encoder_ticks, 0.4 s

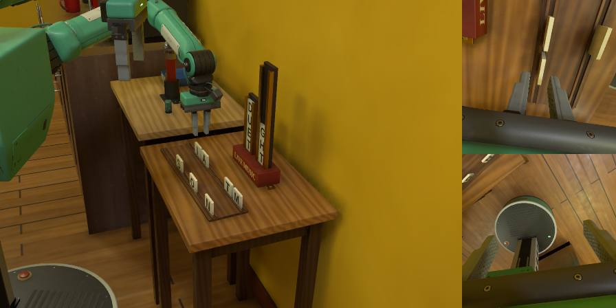R joints 151 41 -115 103 -44 99 -125, 456 -208 447, 0 0 -100, 0 -100 0, 110. L joints 112 49 -119 112 -81 74 -7, 536 251 100, 0 0 -100, -90 -43 0, 24. Torso joints 498. Base. Camera 671 -1078 725, -3 88 -47, 100 4 2
3761,2514,734,3217,1545,3170,625,110,3322,2611,692,3326,1125,2885,1974,24,498,0,0,2048

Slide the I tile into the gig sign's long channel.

3761,2514,734,3218,1544,3169,626,110,3306,2624,666,3340,1095,2856,1983,24,499,0,0,2048
